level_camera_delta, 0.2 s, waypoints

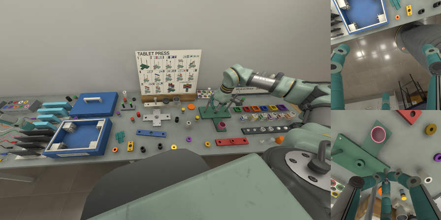R 312 527 435, 0 100 0, -98 0 -18, 6, tips 0 -10 146, 10 6 146, -11 6 146. L -408 230 109, 0 100 0, 95 0 31, 142, tips 0 82 147, 71 -41 147, -71 -41 147. Base. Camera 681, 0 78 63, 100 0 0

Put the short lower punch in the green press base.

R548523518500497500494t500512493i484490489m517492490 L501500500 B500500500
